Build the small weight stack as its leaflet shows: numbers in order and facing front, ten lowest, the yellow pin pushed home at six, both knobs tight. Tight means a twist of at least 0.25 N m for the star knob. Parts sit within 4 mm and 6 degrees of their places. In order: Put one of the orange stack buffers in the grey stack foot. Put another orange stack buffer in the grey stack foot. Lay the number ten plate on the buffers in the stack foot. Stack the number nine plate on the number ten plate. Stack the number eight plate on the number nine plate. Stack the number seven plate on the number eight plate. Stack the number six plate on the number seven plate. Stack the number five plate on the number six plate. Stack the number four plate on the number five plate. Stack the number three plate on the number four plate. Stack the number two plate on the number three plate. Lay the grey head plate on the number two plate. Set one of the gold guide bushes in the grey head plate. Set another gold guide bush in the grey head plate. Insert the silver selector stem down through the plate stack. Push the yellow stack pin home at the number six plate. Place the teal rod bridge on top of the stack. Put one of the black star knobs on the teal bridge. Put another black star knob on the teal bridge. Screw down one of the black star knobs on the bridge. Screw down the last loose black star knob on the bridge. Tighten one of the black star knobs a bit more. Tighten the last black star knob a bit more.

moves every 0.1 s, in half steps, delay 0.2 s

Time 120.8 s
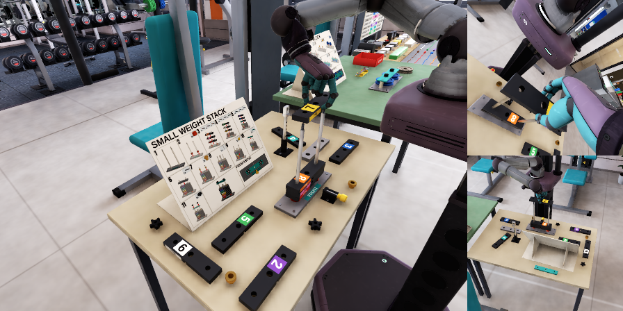C534 R553578428494599488577497436040t515520624i524574625m506575625r490543556l478542551e609517490

R502496499e499508502
R502502499
R502510501499500502500
R502518501
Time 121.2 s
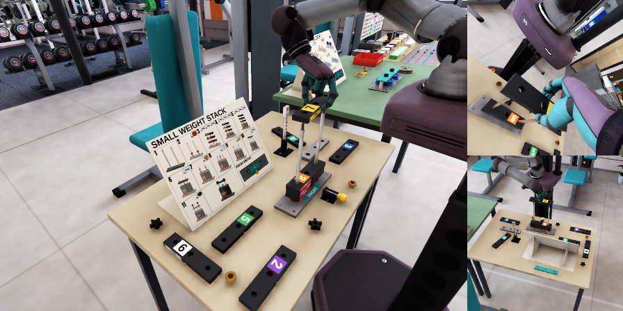C534 R553578428495599488577497436040t515520624i524574625m506575625r490543556l478542551e609517490

R502522499
R502524499499500502500
R502524499
R504524499t505541483
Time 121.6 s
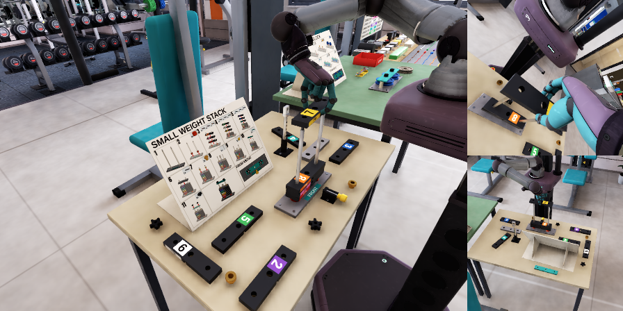C534 R553583428494599488577497436040t515520624i524574625m506575625r490543556l478542551e609521490

R504524499
R504528501
R502538501
R502552501
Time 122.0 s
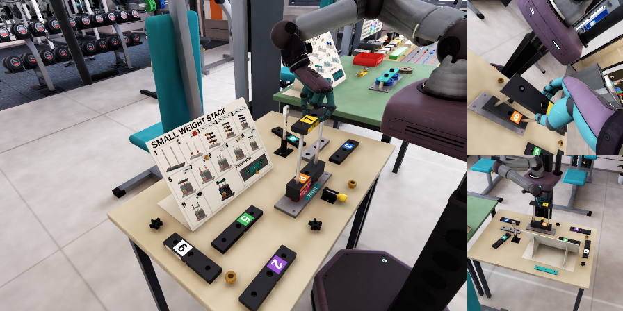C534 R553589428493599488577497436040t516520624i524574625m506575625r490543556l478542551e609523491

R502574499e487544502
R502592499e485556502
R504602499e487562502
R504608501e485560500
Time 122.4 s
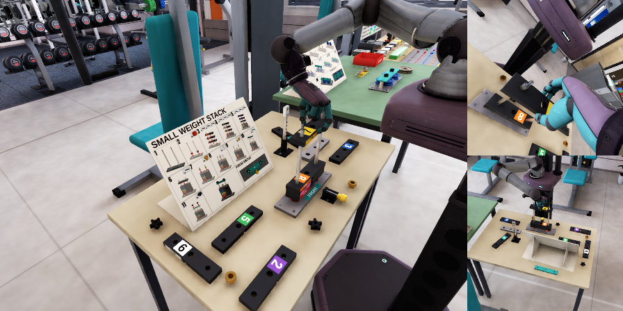C534 R553601428494599488577497436040t516520624i524575625m506575625r490543556l478542551e607530491

R504608501e484556499
R502608499
R502600499e483558493
R502588499e486556492
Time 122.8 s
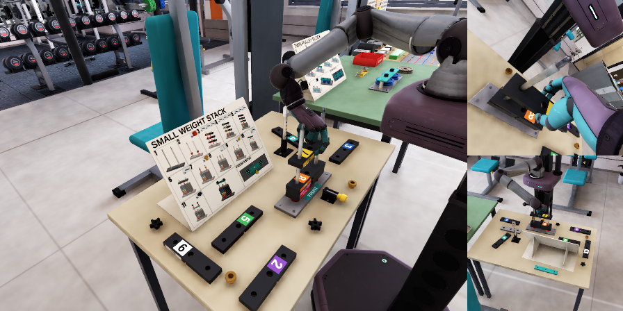C534 R553621428494599488577497436040t516520624i524575625m506575625r490543556l478542551e604540491

R504566499
R504544499
R504524501
R502510501
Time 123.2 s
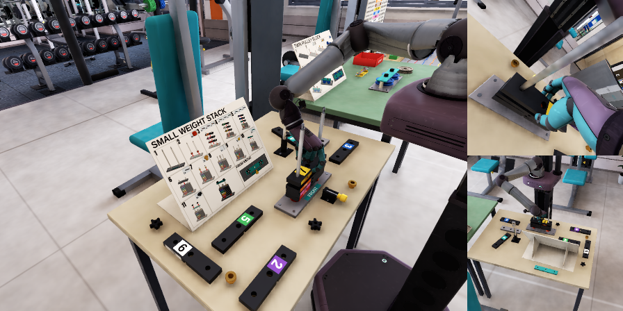C534 R553635428494599488577497436040t516520624i524575625m506575625r490543556l478542551e602549490

hold
R502500501t501532490i498483496m500485495
Rt500511498i499494499m500495499
Rt500499500i500501500m500501500
Rt500497500i500503500m500503500
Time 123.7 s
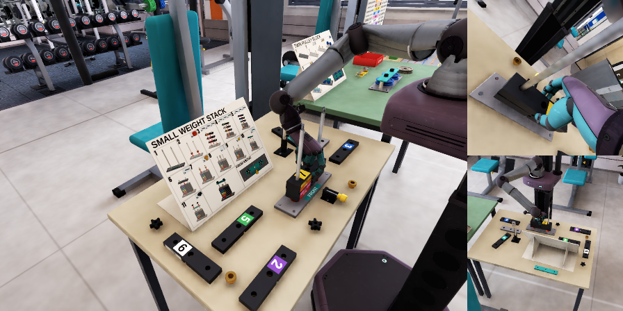C534 R553637428493599488577497436040t516520624i524575625m506575625r490543556l478542551e601550490

Rt500495500i500505500m500505500
Rt500490500i500509500m500509500r500498504l501498503
Rt500493500i500507500m500507500r500499504l500499503
Rt499497500i500501500m500501500r500498507l501498505
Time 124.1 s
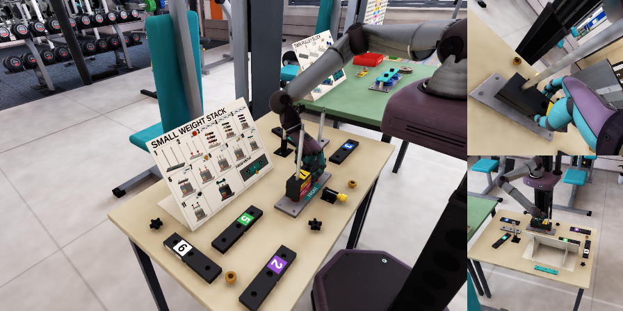C534 R553637428493599488577497436052t516514624i524581625m506581625r490542556l478541552e601550490

Rl500499503
Rr500500504
Rt500501500r500500502l500500502
Rr500500502
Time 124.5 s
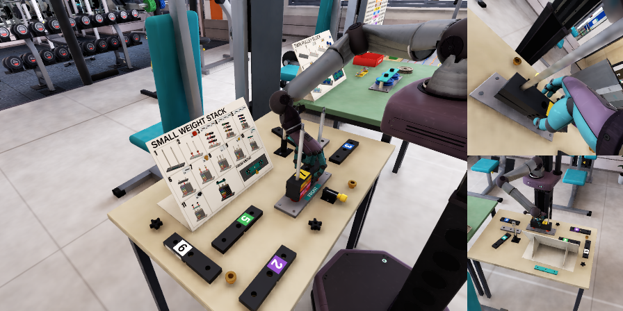C534 R553637428493599488577497436057t515511624i524582625m506582625r490540563l478540556e601550490

Rr500500502
Rr500500502l500500502
hold
R502494499l501500501
R502488499
R502468499
R502444501
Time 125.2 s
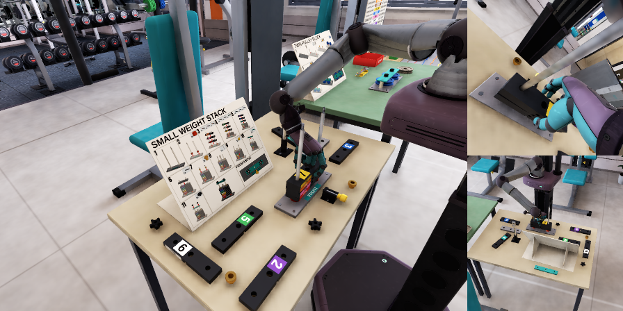C534 R553636428493599488577497436056t515511624i524582625m506582625r490541566l479540559e602549490

R502414501t500497500i500503500m500504500e514456508
R502386501e518440509
R502364499i500503500m500503500
R502348499e522418504
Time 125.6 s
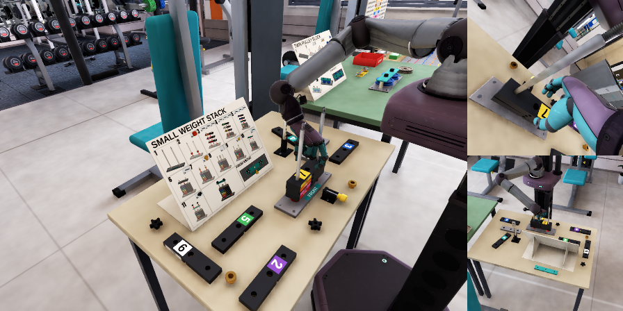C534 R553624428493599488577498436060t515510624i524584625m506585625r490541566l479540559e604542491

R502340499e521416500
R502338499e520418495
R492350491500504500500e512428493
R476368481500510500500
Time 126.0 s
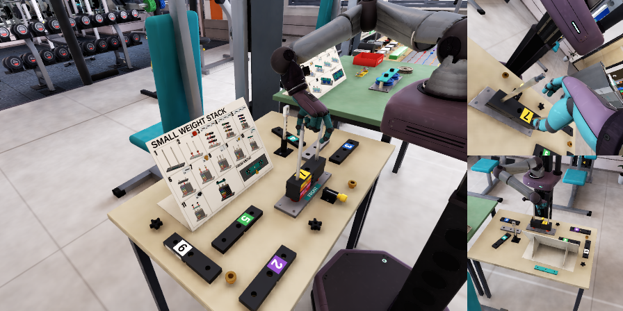C534 R553597428493599488577498436062t515509624i524585625m506585625r490541566l479540559e607528491

R452398463500520500500
R425430443501530498500
R401460426501540498500
R383480413498546499500e410492464
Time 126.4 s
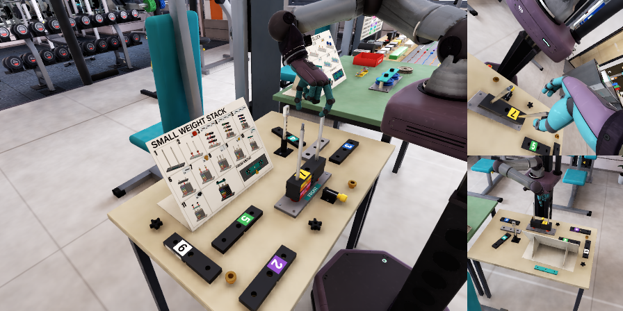C534 R548580425492599489572498431062t515509624i524585625m506585625r490541566l479540559e607520490

R374494408498550499500e406500459
R373504406499554502500e405502452
R376518409499554502500
R382536412499554502500
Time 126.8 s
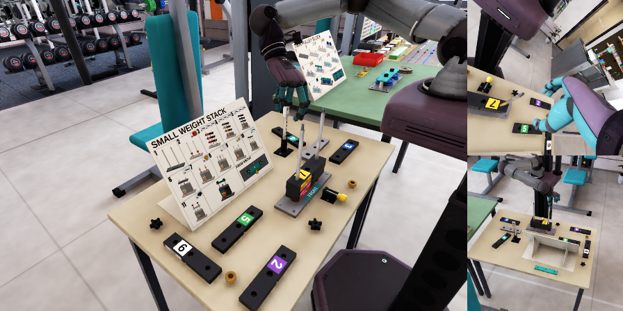C534 R525577409491599492548497412062t515509624i524585625m506585625r490541566l479540559e588517482

R391560421499554502500
R398584427499554502500
R405602431499554502500e432538454
R410614435499552502500e435546452
